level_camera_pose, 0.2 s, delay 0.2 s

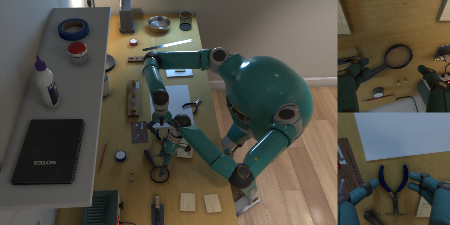R -11 1275 1058, 5 100 0, 100 -5 2, 60, tips 0 -39 138, 12 38 139, -12 37 139. L -11 1240 855, -32 93 -19, -8 -22 -97, 106, tips 0 62 146, 12 -61 147, -12 -60 147. Base. Camera 1294, 1 73 68, 100 -1 0
R497819514505600500600495502060t500500500i500500500m500500500 L497810464468593481492478403106t500500500i500500500m500500500 B500500500

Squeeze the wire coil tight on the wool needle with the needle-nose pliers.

R497819514505600500600495502055t500503501i500497499m500498499 L496809467474595483496482402078t500489499i500518498m500520494
